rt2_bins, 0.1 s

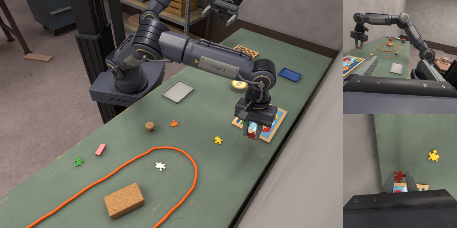R 591 -439 74, 15 -8 -99, -91 38 -16, 28. L 415 50 235, -35 -93 -7, -93 34 10, 110. Base. Camera 418 -929 638, -13 67 -73, 98 21 1

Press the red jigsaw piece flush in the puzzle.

0 134 143 124 131 134 125 193 128 128 128 128 128 128 0 128 128 128
